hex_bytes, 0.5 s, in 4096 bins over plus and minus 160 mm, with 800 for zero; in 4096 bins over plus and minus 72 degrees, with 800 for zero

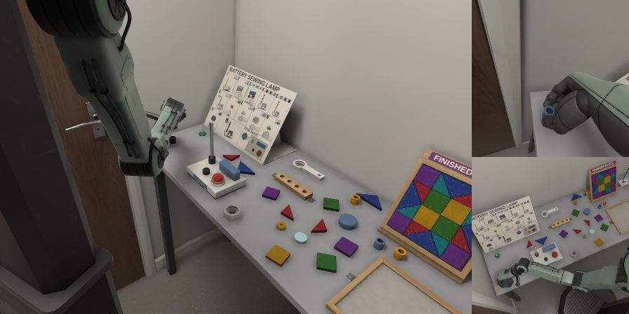R -319 679 1138, -36 93 -3, -7 0 100, 17, tips 19 36 149, 31 71 150, 8 74 150, -14 48 73. Base. Camera 704, 1 54 84, 100 -2 0

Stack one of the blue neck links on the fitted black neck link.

7E87635C17EA800835FAB8008008008008008008008008007FF8197C6800800800
